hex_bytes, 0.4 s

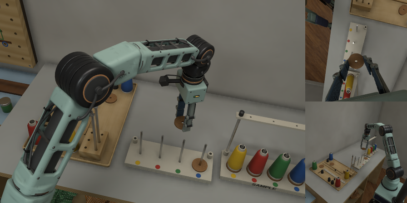R 152 796 695, -1 100 -1, -28 1 96, 53. Base. Camera 1028, 4 72 69, 100 -6 0

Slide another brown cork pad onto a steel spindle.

66C6AB911800800800A58800800800
